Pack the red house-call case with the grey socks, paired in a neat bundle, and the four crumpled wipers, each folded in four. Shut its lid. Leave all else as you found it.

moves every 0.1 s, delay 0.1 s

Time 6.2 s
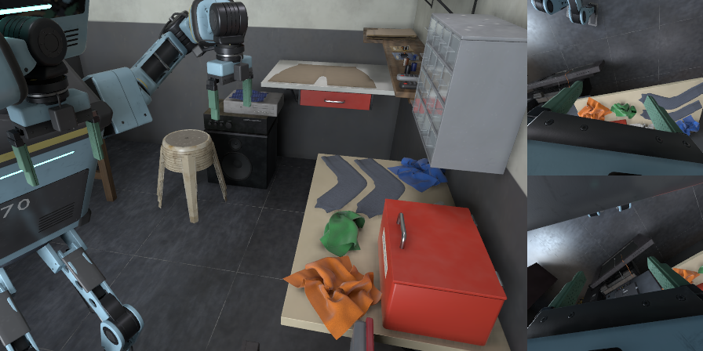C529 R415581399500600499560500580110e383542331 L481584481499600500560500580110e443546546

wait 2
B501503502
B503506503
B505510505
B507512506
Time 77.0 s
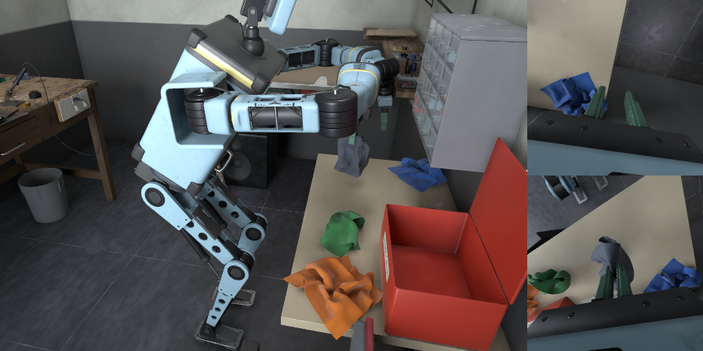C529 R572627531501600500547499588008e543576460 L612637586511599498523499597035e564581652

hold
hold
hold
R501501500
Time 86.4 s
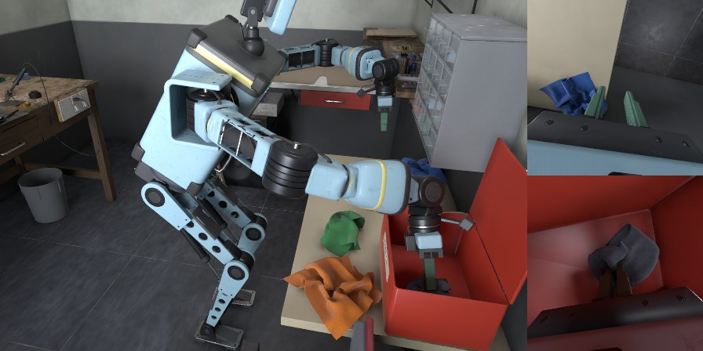C529 R594659407512589457476460412007e514591421 L612637586511599498523499597035e564582652

R500501501501500500533
R501500504504500499500
R502499508506500499500
R503499510507499499500
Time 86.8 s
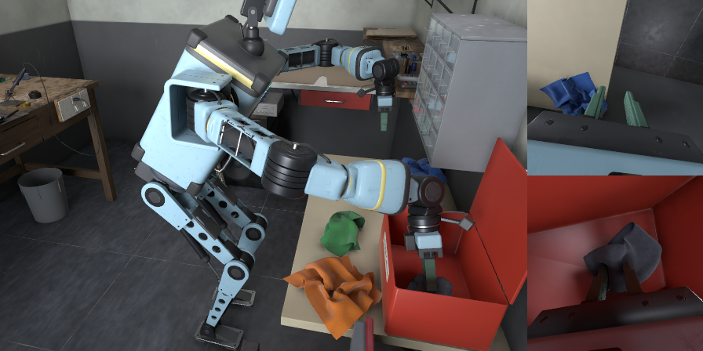C529 R594659409513591461476465410040e514591420 L612637586511599498523499597035e564582652

R503499510508499498500
R503499511509499498500
R503497512509499498500
R504491513511499497500
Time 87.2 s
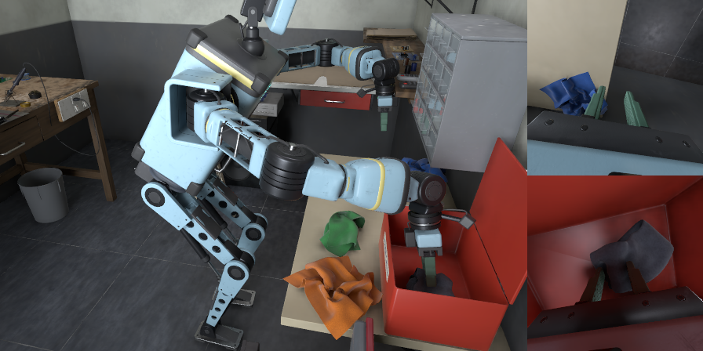C529 R596658413516595473476477406040e512591419 L612637586511599498523499597035e564582652

R503483513512499497500
R502473507511499497500
R501465501508499498500
R499461498506499499500
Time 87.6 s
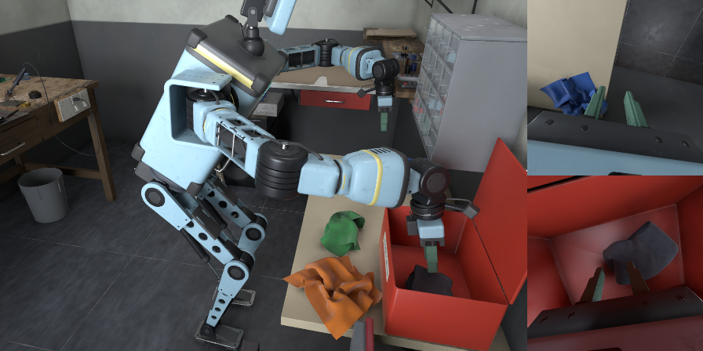C529 R596648417521597488477493403040e509588417 L612637586511599498523499597035e564582652

R497460497504499499500e492482495
R496461497503499500500
R495463497503500500500
R496470498503500500500
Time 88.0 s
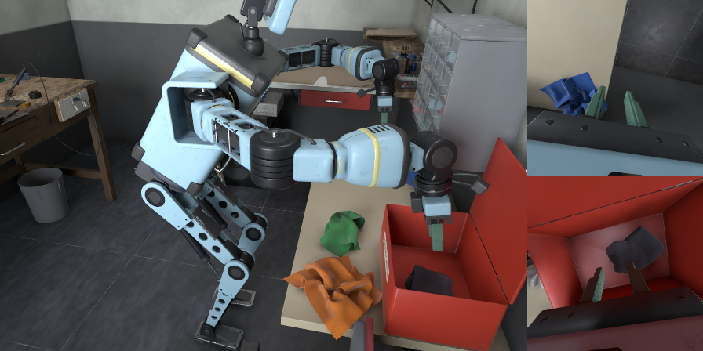C529 R594631416522597494478499402040e506581415 L612637586511599498523499597035e564581652

R498480498
R500490499
hold
hold
